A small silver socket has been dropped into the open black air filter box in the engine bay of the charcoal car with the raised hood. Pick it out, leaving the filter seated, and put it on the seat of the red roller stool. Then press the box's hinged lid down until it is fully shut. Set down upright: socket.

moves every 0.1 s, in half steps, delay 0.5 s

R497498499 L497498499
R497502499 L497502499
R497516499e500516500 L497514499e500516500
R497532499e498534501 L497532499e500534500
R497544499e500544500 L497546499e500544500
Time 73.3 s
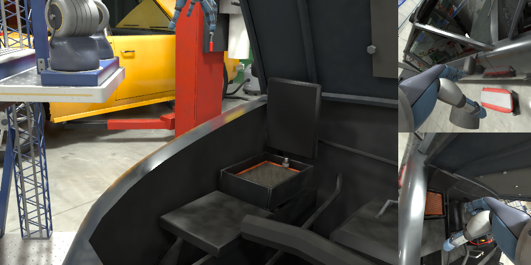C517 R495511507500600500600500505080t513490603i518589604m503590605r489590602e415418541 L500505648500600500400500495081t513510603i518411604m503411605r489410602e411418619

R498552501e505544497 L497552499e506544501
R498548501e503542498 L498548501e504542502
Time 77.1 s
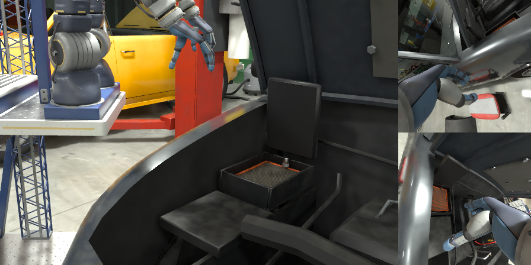C517 R495536507500600500600500505080t513490603i518589604m503590605r489590602e415443541 L501536606489599513404486526030t513481604i520439605m505437605r492466555e414444614

L575534403513508487500
L580544412513504487500
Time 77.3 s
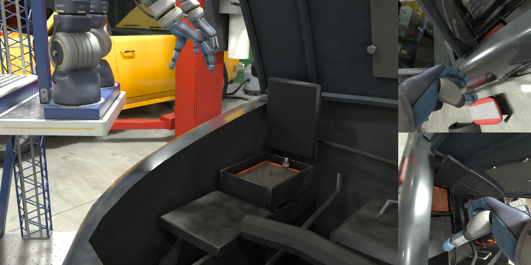C517 R495536507500600500600500505080t513490603i518589604m503590605r489590602e415443541 L504537595489598519407483533033t512483604i520438605m505437605r492466555e418444613

L582552418513500484500
L583562427512498482500
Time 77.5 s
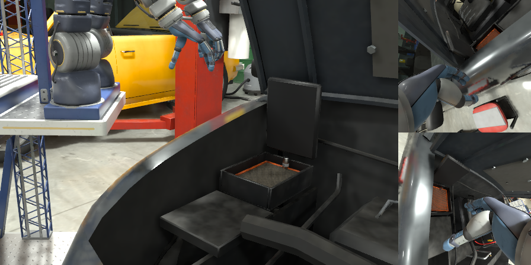C517 R495536507500600500600500505080t513490603i518589604m503590605r489590602e415443541 L510539580492596526411482541035t512484605i520437605m505436605r491466555e431448607

L582568432512498482500
L582574439510496483500
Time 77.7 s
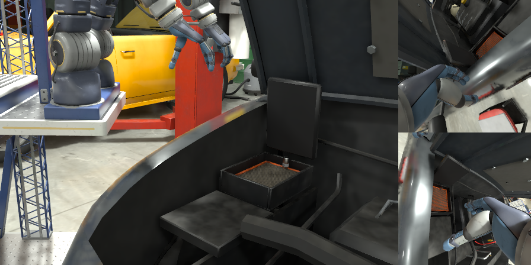C517 R495536507500600500600500505080t513490603i518589604m503590605r489590602e415443541 L518543569497595530412483544035t512484605i520437605m505436605r491466555e439452600

L580580443512494485500
L574584449513496487500
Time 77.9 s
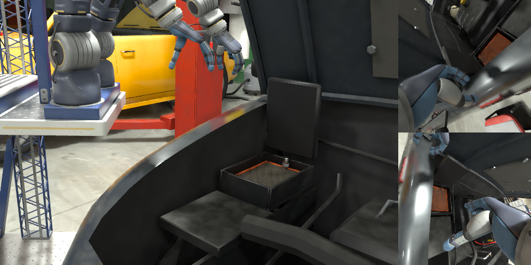C517 R495536507500600500600500505080t513490603i518589604m503590605r489590602e415443541 L525546561501594534412485544035t512484605i520437605m505436605r491466555e444455596

L568586454511498488500
L560580460509498489500
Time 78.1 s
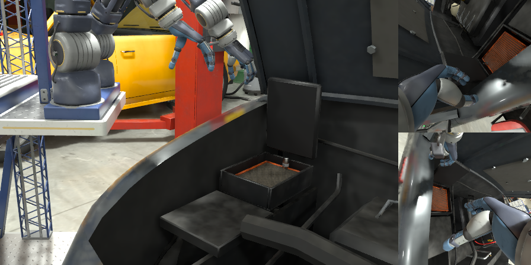C517 R495536507500600500600500505080t513490603i518589604m503590605r489590602e415443541 L534553553506592539410488543035t512484605i520437605m505436605r491466555e451463586

L552576467507498493500
L541566472507500496500
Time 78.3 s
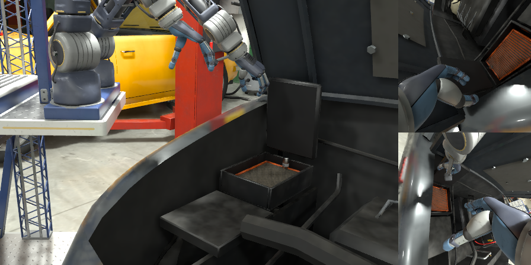C517 R495536507500600500600500505080t513490603i518589604m503590605r489590602e415443541 L545563545512589544409492541035t512484605i520437605m505436605r491466555e460478572

L534560479505502497500
L525548488503504498500
